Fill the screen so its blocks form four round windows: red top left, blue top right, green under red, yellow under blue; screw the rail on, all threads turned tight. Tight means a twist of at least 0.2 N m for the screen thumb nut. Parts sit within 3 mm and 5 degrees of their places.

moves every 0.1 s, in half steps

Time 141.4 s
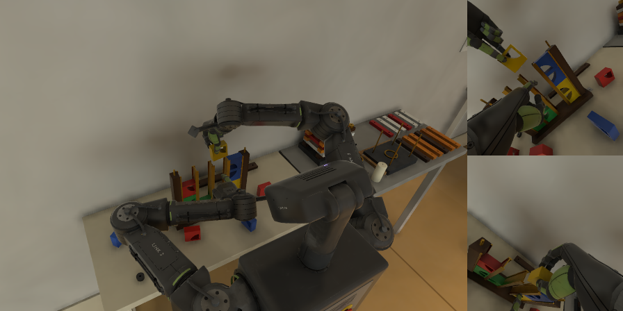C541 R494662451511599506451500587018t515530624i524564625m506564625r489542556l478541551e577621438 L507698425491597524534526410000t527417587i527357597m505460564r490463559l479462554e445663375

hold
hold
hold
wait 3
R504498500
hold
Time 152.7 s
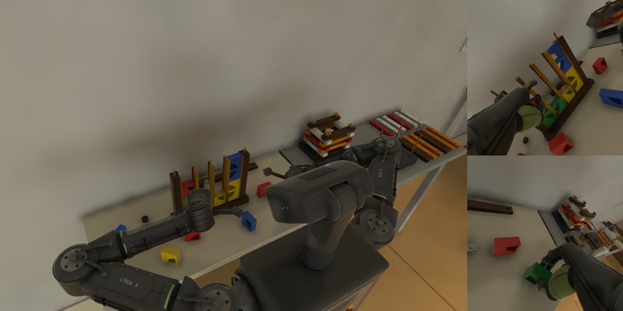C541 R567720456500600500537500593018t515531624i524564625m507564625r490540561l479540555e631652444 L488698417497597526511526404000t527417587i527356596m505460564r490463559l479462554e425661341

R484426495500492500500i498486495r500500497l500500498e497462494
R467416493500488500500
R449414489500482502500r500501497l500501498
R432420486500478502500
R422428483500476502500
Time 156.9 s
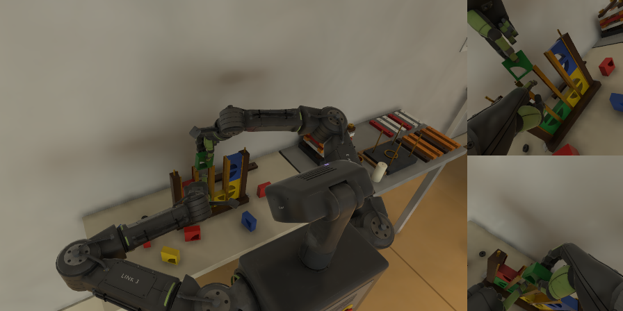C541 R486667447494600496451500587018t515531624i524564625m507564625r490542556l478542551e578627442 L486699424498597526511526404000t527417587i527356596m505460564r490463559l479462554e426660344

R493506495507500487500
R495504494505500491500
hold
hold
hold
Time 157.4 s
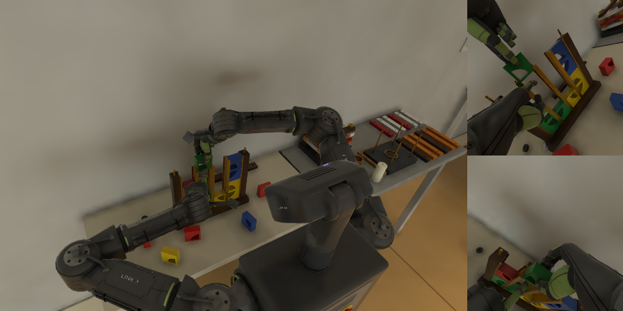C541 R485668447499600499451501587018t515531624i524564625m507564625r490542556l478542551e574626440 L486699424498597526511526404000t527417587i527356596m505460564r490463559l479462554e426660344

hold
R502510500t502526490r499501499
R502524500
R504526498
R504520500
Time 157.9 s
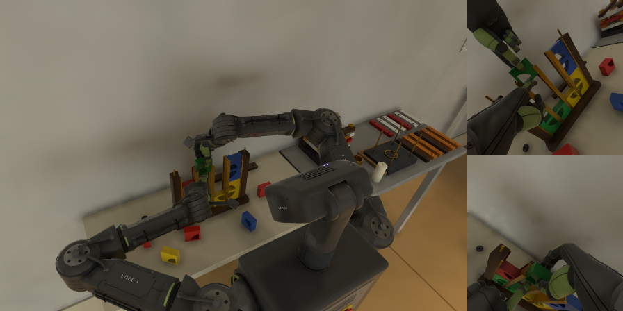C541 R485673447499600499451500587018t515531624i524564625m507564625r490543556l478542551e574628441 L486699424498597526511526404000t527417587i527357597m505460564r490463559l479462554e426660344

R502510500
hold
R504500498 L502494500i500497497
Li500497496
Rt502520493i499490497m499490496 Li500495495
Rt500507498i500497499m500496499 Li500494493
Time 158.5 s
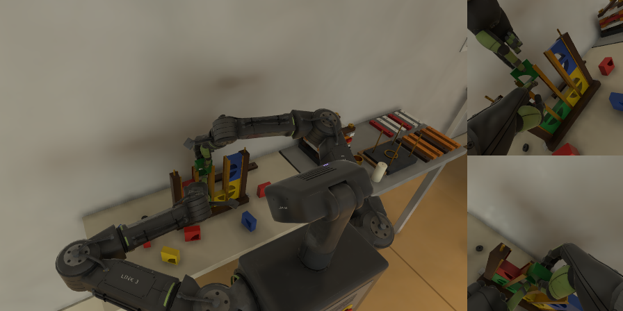C541 R485673447499600499451500587018t515531624i524564625m507564625r490543556l478542551e574629441 L486699424498597525511526404000t527417587i527357598m505460564r490463559l479462554e426660344

Rt500499500i500501500m500501500 Li500493492
Rt500497500i500503500m500503500 Li499495493
Rt500495500i500505500m500505500 Li499497495
Rt500482500i500517500m500516500r500498504l501498503 Li499497495
Rt500476500i499523500m500522500r500499504l500499502 Li499500500
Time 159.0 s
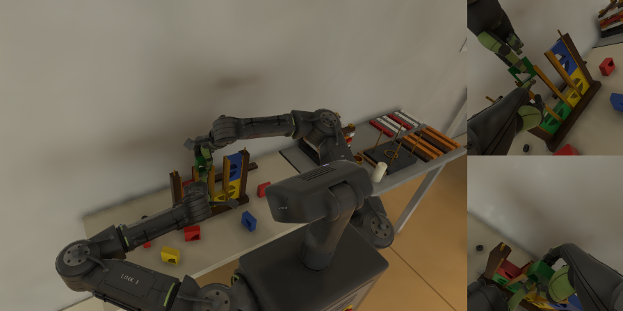C541 R486674447499600499451501587042t515519624i524576626m507576626r490542558l478541553e574629441 L486699424497596526511526404000t527417587i526353592m505460564r490463559l479462554e426660344

Rt500481500i500517500r500498507l501498505 Li500504505
Rl500499504 Li501506508
Rr500500504l500499502 Li501504505
Rm499500500r500500502l500500502 Li500501501
Rr500500502 Li500499499
Rr500500502l501500502
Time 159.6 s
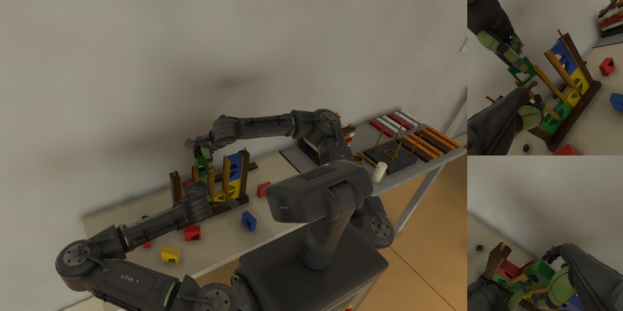C541 R485674447499600499451501587069t514504624i524589626m506589625r490541565l478539558e574629441 L486699424498597526511526404000t527417587i527357597m505460564r490463559l479462554e426660344

Rr500500502 Li500499499
R502496500l501500501 L502502500
R504482500500498500500e504488496 L504516500
R510466501500494500500l500500501 L504536498
R533462509498484502500 L502554498
R556468517498472504500 L502566498
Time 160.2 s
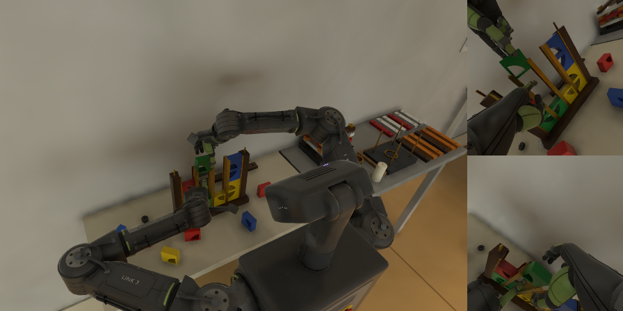C541 R488668447499600498446501584069t515504624i524589626m506589625r490541566l478539560e579627442 L486706424498597526511526404000t527417587i527357597m505460564r490463559l479462554e426665344

R575480527496468504500 L504570500
R583492535496466502500 L504568500500500502500e504536500
R584504543496464502500 L502562498e506530501
R581512547496464502500 L502552496e506528499
R575520553496464502500 L503538494
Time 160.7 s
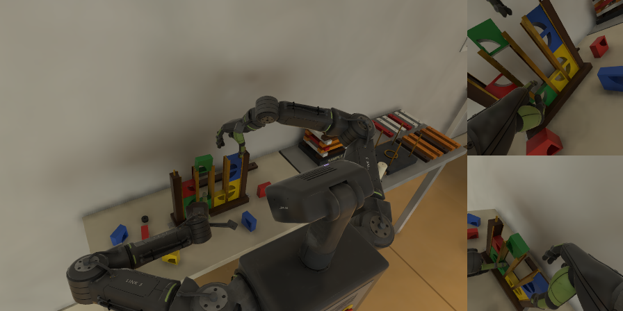C541 R510667458497600494421501562069t514504624i524589626m506589625r490541566l478539560e606636447 L486724424497597526511526404000t527417587i527357597m505460564r490463559l479462554e427675343

R568526560496464502500 L503524490
R562532563496464502500e554542499 L506512479
R556536561496464502500 L509502471
R549540556496464502500 L511496469
R545544552496464500500 L511494471500502500500
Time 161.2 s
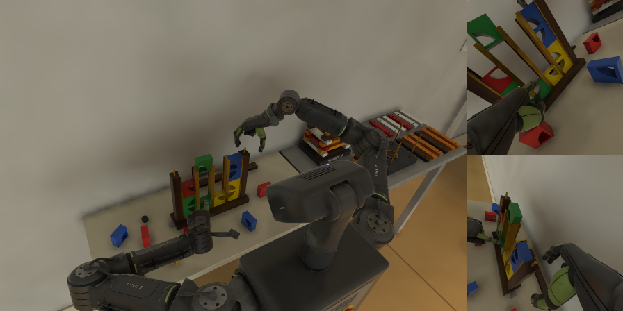C541 R526677474497599488405500531069t514504624i524589626m506589625r490541566l478539560e619649448 L488728419497596526511526404000t527417587i527357597m505460564r490463559l479462554e427678341

R540546543498464500500 L520498482498508498500
R537546533498464500500 L528506497496516498500
R536548519496464500500 L532516517496526498500
R533548507496464500500 L531522531494532497500
R530550495498464500500 L523518536494534497500e505478528
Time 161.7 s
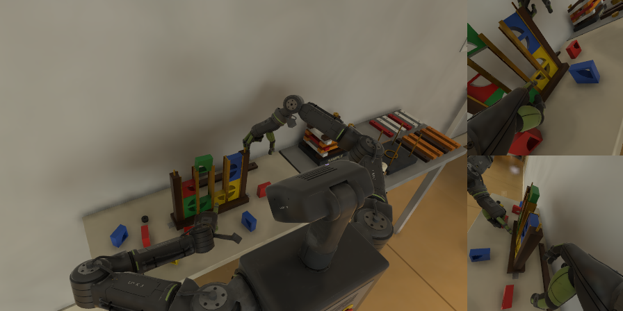C541 R537691482500599484400500498069t514504624i524589626m506589625r490541566l478539560e619658449 L495731420503597522494522403000t527417587i527357597m505460564r490463559l479462554e428678344

R527550488498464498500 L513504533494534497500
R526554480498464498500 L498476522495534494500
R524558472498464498500e498524500 L485448509495530494500
R521566468496466498500e500524498 L473426494498524496500
R519570470496468498500 L466410481500516496500
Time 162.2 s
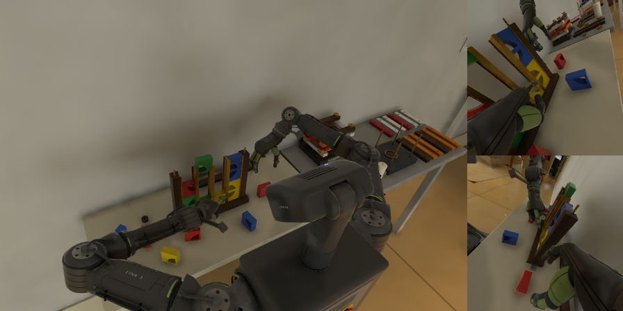C541 R544707476507598482407500464069t514504624i524589626m506589625r490541566l478539560e619665448 L494723425511598515466518408000t527417587i527357597m505460564r490463559l479462554e426662344

R512560479498476498500 L465408469502506496500
R503540490500488498500 L467414465502494498500
R500522496500496500500 L473430462504482502500e493470442
R502510498500498500500 L481446466506474503500
L486462473509472505500
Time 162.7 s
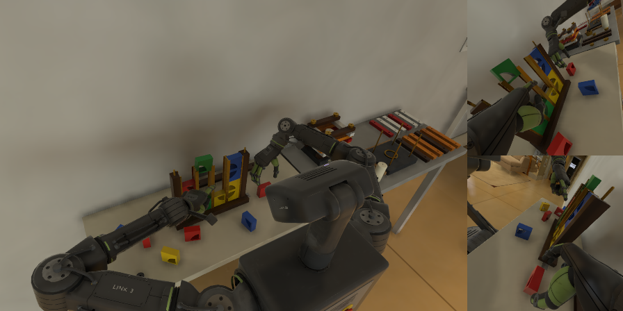C541 R546718473510598482412500453069t514504624i524589626m506589625r490541566l478539560e617670448 L486702416510597520475522406000t527417587i527357597m505460564r490463559l479462554e423650328

R500498498 L487474485507472505500
L488486499504478504500
L489494509504488504500
L493496509502494502500
hold
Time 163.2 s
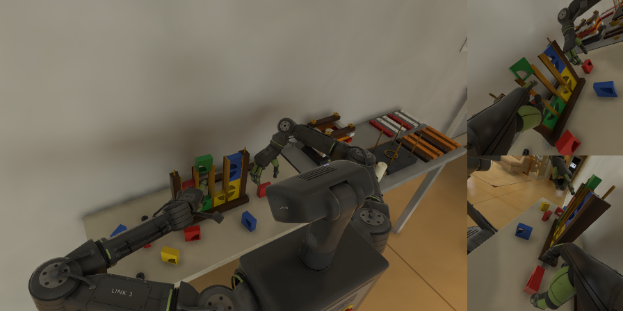C541 R546718474510598482412500453069t514504624i524589626m506589625r490541566l478539560e617670448 L482698417503597526490526404000t527417587i527357597m505460564r490463559l479462554e423651327

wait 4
R500498498
hold
hold
R498512496
R495524494500502498500
R497530494498504498500
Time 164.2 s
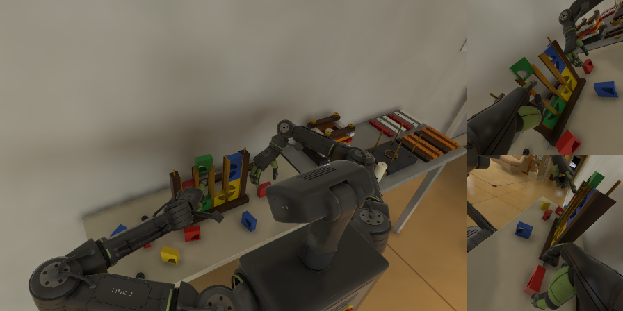C541 R545721473510598481411501454069t514504624i524589626m506589625r490541566l478539560e617671448 L482698417503597526490526404000t527417587i527357597m505460564r490463559l479462554e423651327

R500528496
R500526498
R500522498
R502512498
hold
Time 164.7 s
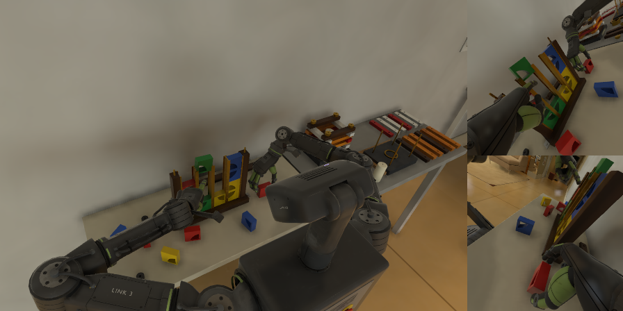C541 R545727473510598480411500455069t514504624i524589626m506589625r490541566l478539560e616674448 L482698417503597526490526404000t527417587i527357597m505460564r490463559l479462554e423651327

hold
hold
Rt501513500i500489500m500488500
hold
Rt500512500i500489500m500489500
Rt500505500i499499500m500499499r500500499l501500499
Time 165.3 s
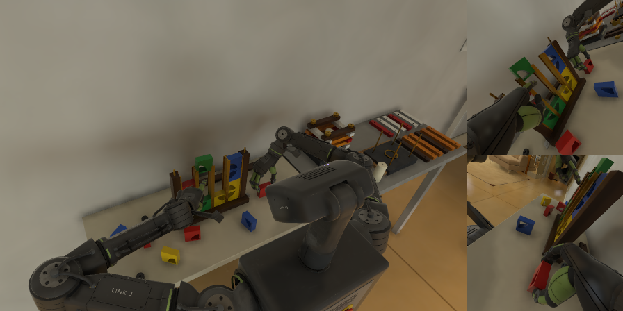C541 R545727473510598480411500455053t515512624i524580626m506580626r490541566l478539560e616674448 L482698417503597526490526404000t527417587i527357597m505460564r490463559l479462554e423651327

Rt501517498i499495499m500494498r500500497l501500497
Rt502528494i499490498m500489496
R500488498t502527494i499488498m500488497r500500497l501500497
R500472498t502529493i499484497m500484496r500500497l501500498
R500454498500504500500t501528494i499484498m500483496l501500498e508474501
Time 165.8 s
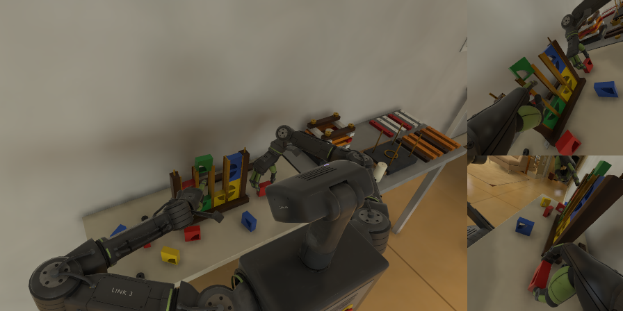C541 R545725473510598480411500455050t516515624i524580625m506580625r490540562l479539556e617673448 L482698417503597526490526404000t527417587i527357597m505460564r490463559l479462554e423651327

R501438494500512500500r500500497l500500498
R503426490502520500500m499484496l500500498
R503420486500530500500t502527494i498486498m499485497r500501497l500500498
R502422480500536500500t502526495i498487498m499486497r500501497l500501498
R502428478500538498500t502525495i499488498m500487497
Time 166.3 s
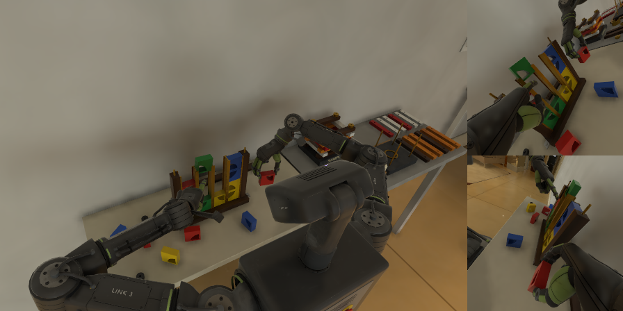C541 R545706470506598479403501476050t515515624i524580625m506580625r490541558l479540553e626665446 L482698417503597526490526404000t527417587i527357597m505460564r490463559l479462554e423651327

R500434476500536498500t502524495r500501498l500501499
R500438476498536498500l500501499
R498442476498536498500t501523496i499488499r500501499e529470485
R496444474498536498500r500501499l500501499
R494446474498538498500t501524495
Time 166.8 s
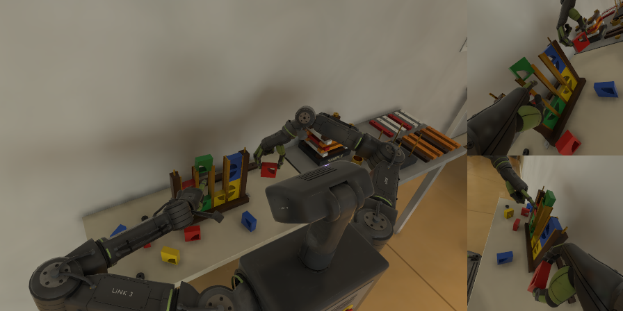C541 R544689464501597477401503510050t515514624i524580625m506580625r490542556l478541551e634657442 L482698417503597526490526404000t527417587i527357597m505460564r490463559l479462554e423651327

R492450475498538498500
R488452475498536498500
R486454477498536498500t502526495i499487498m499486497
R482456478496536498500
R476458478496536496500
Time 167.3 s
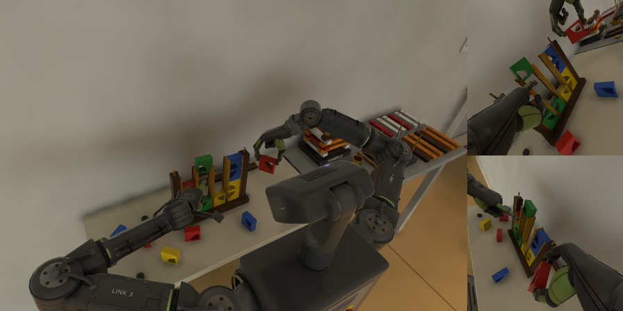C541 R540677458495597476410506544050t515514624i524580625m506580625r490543556l478542551e635651441 L482698417503597526490526404000t527417587i527357597m505460564r490463559l479462554e423651327

R472460478496536496500
R466462481494536499500
R462464483494536499500e465462509
R460468483494538499500
R459472486496538498500
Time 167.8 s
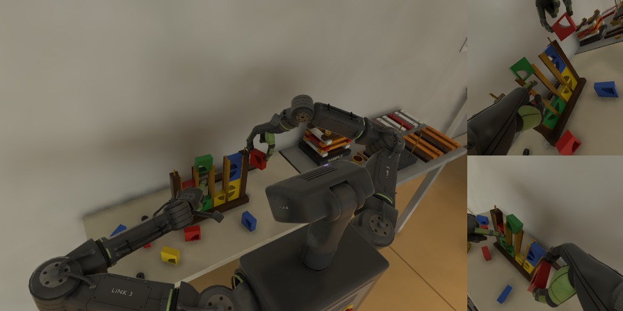C541 R531667453488596475431511572050t515514624i524579625m506580625r490543556l478542551e626642444 L482698417503597526490526404000t527417587i527357597m505460564r490463559l479462554e423651327

R457476486496536498500
R457476488496536500500
R457478490496536500500
R457480492496536500500
R459482492496538500500
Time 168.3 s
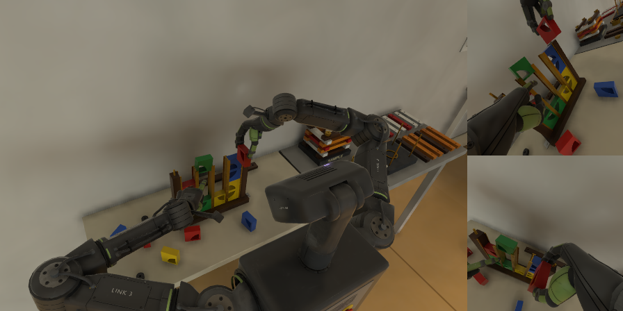C541 R518661451481595476460514591050t515514624i524579625m506580625r490543556l478542551e612633445 L482698416503597526490526404000t527417587i527357597m505460564r490463559l479462554e423651327

R463484491498538500500e445464493
R465486491500536500500e445462489
R465486491500536500500
R467488493500536500500
R469488493500536498500
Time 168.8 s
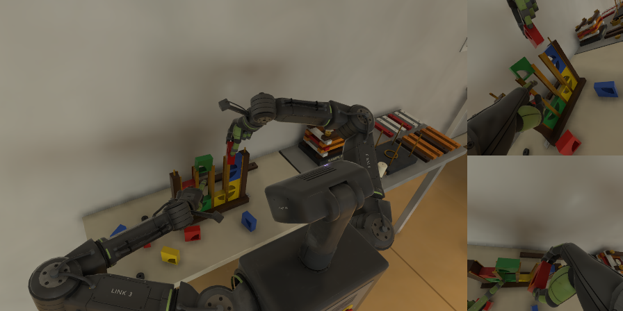C541 R507658449474595484494515599050t515514624i524579625m506580625r490543556l478542551e596624443 L482698416503597526490526404000t527417587i527357597m505460564r490463559l479462554e423651327

R471488493500538498500
R473488492500538500500
R473490494500536500500
R475490494500536498500
R475492494500536498500e441480471
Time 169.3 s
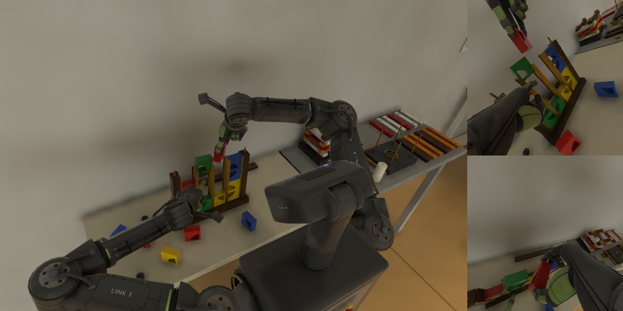C541 R499656448472596493530515594050t515514624i524579625m506580625r490543556l478542551e580619438 L482698416503597526490526404000t527417587i527357597m505460564r490463559l479462554e423651327

R475494494502536498500e445476465
R477494494502536498500e446474461
R479494494500536498500e443490467
R479496494500536498500
R480502496500536498500
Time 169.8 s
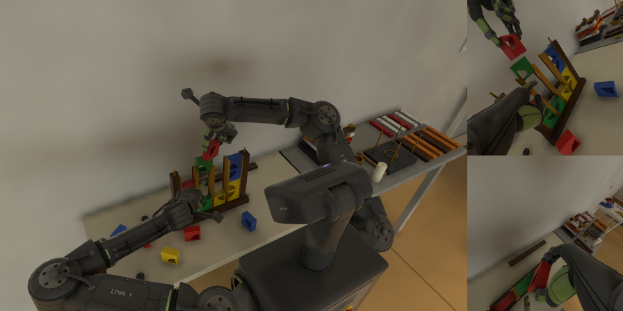C541 R492655447474596504561513578050t515514624i524579625m506580625r490543556l478542551e565615429 L482699416503597526490526404000t527417587i527357597m505460564r490463559l479462554e423651327

R482504496500538498500
R484510495500536498500
R486516495500534498500
R490520497498530498500e458514476
R494520499498522500500e472508482
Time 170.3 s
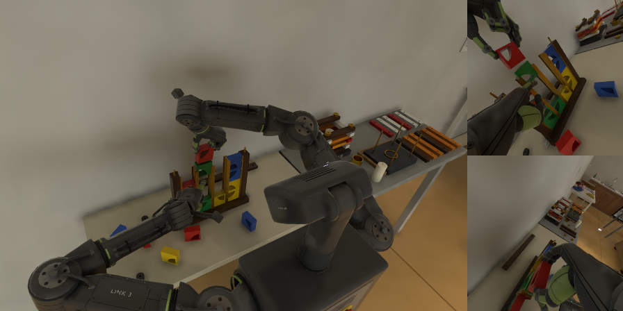C541 R487659447479597511583512554050t515514624i524579625m506580625r490543556l478542551e551619422 L482698416503597526490526404000t527417587i527357597m505460564r490463559l479462554e423651327

R498514500500512502500e485506491
R502508500500506500500
R504502498
hold
hold
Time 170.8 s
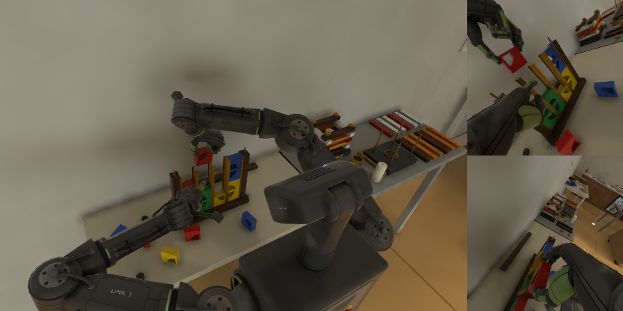C541 R486661447480597512587512549050t515514624i524579625m506580625r490543556l478542551e549620420 L482698416503597526490526404000t527417587i527357597m505460564r490463559l479462554e423651327

hold
hold
R504498500
R506498499
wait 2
R504498500
hold
L504498502
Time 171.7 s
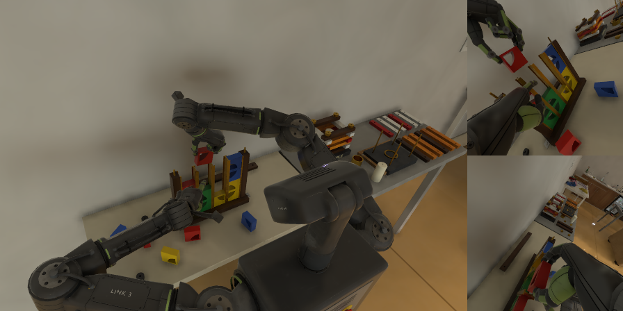C541 R487661447480597512587512549050t515514624i524579625m506580625r490543556l478542551e549620421 L482698416503597526490526404000t527417587i527357597m505460564r490463559l479462554e423651327

R502506498 L503498510
R500516496 L502500520
R500516498 L500500526
R502510500 L501500528
R506504499 L498500524
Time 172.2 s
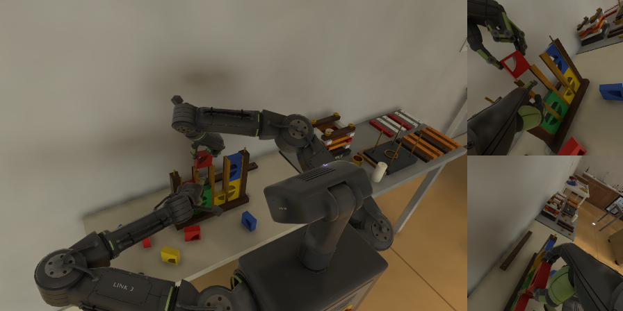C541 R486665447480597512587512549050t515514624i524579625m506580625r490543556l478542551e549621422 L482699423503597526490526404000t527417587i527357597m505460564r490463559l479462554e424651332

R510502501 L498498520e503492514
R504504500504500496500 L501496512
R498508496507500489500
R493510493509500485500e467506469
R493506495507500487500e469502467
